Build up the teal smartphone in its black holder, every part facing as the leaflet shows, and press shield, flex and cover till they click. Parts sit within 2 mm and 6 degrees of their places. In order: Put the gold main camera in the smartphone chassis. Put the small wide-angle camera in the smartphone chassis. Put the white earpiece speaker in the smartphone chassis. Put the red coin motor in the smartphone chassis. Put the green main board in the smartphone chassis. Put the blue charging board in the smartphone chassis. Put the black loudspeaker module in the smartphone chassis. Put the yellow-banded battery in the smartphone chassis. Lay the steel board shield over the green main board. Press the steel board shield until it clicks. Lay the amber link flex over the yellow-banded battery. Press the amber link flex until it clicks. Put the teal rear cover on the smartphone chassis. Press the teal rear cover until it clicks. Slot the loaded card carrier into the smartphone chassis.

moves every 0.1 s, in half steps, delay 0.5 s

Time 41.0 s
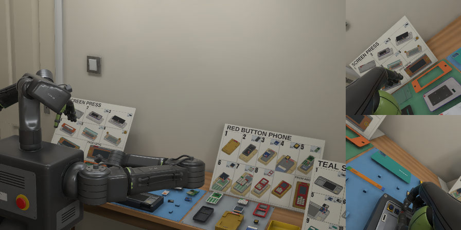C515 R471677619507599514547485587000t519536606i519556608m507545566r490542559l479541553e523627554 L392621660501600500460500409096t515512623i521394624m504394625r487393622l472396602e315608628

Rt500497500
Rt500499500
R500494497t500501500
R500488497t500501500
R501482498496500502500i500502501m500500502r500500502l500500501
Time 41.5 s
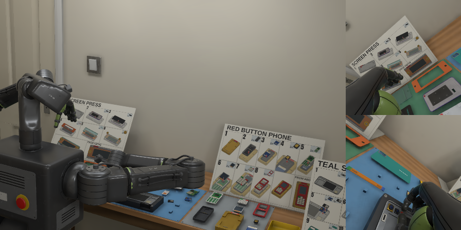C515 R471677619507599514547485587001t519535606i519556608m507545566r490542559l479541553e523627554 L392621660501600500460500409096t515512623i521394624m504394625r487393622l472396602e315608628

R502476501489500505500t499500500i499502500m500499505
R502470501485500507500i499501500m500499505l500499502
R502468501483500507500m500500505r500500502
R502474501485500507500l500500502
R500486500r500500502l500500502
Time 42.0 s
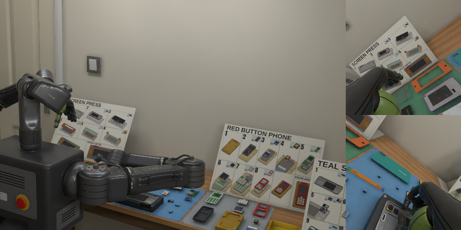C515 R471677619507599514547485587004t519533606i519559608m507545566r490542559l479541553e523627554 L392621660501600500460500409096t515512623i521394624m504394625r487393622l472396602e315608628

Rr500500502
Rl500500502
Rr499500502
R508498499500506500500t499488500i499512499
R525496503500518500500r500499501
